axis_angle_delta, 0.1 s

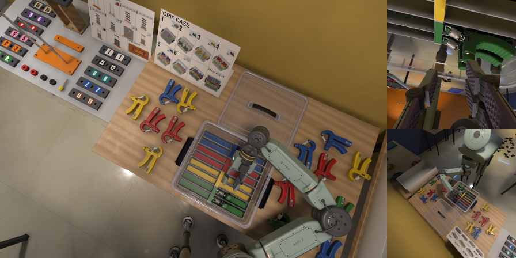R 475 119 166, -75 -1 -66, 15 -98 -15, 36. Base. Camera 404 257 1090, 22 12 -97, 47 -88 0

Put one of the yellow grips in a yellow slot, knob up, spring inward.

position: 4.6 4.1 1.2; rotation: 0.51 -0.51 0.69 9.4
base: 0.0 0.0 0.0
